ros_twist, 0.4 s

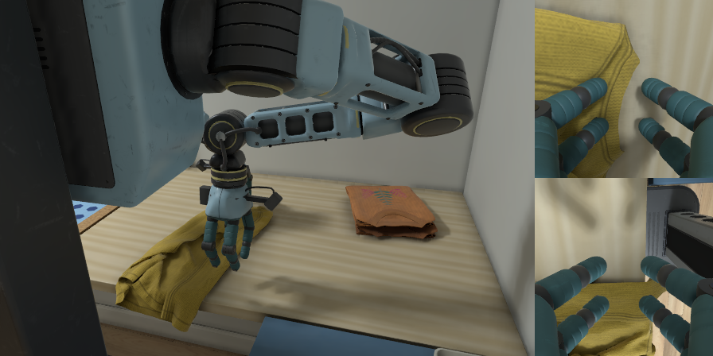R 211 -131 81, -10 0 -99, -99 4 10, 25, tips 19 -21 131, 19 21 131, -19 21 131, -19 -21 131. L 549 -21 24, 40 -1 -91, 91 -4 40, 25, tips 19 21 131, 19 -20 131, -19 -21 131, -19 21 131. Base. Camera -328 -364 465, 89 27 -38, 28 -96 -2

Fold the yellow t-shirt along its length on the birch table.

right_twist: {linear: {x: 0.003, y: 0.000, z: 0.001}, angular: {x: 0.00, y: 0.00, z: 0.02}}
right_gripper: {position: 0.025}
right_thumb: {thumb_x: 0.000, thumb_y: 0.000, thumb_z: 0.000}
right_index: {index_x: 0.000, index_y: 0.000, index_z: 0.000}
right_middle: {middle_x: 0.000, middle_y: 0.000, middle_z: 0.000}
right_ring: {ring_x: 0.000, ring_y: 0.000, ring_z: 0.000}
left_twist: {linear: {x: 0.002, y: 0.001, z: 0.002}, angular: {x: 0.00, y: 0.00, z: 0.00}}
left_gripper: {position: 0.028}
left_thumb: {thumb_x: 0.000, thumb_y: 0.000, thumb_z: 0.000}
left_index: {index_x: 0.000, index_y: -0.003, index_z: 0.000}
left_middle: {middle_x: 0.000, middle_y: 0.000, middle_z: 0.000}
left_ring: {ring_x: 0.000, ring_y: 0.000, ring_z: 0.000}
cmd_vel: {linear: {x: 0.000, y: 0.000}, angular: {z: 0.000}}
